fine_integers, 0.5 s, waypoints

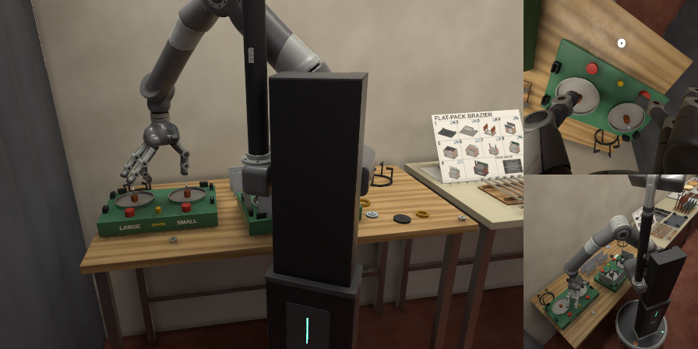R 91 558 204, -3 3 -100, -83 56 4, 100, tips 0 -68 176, 30 124 158, 0 56 178, -30 124 157. Base. Camera -921 -193 656, 87 35 -36, 36 -93 -3
9058,55798,20420,14629,-27645,-557,10044,0,-6802,17631,3034,12363,15803,0,5572,17804,-3034,12410,15681,0,0,0

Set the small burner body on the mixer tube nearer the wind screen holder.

17307,46106,22432,16748,-26405,-363,6171,0,-5089,17581,3034,12469,15703,0,3213,16014,-3034,12440,15655,-1,0,2
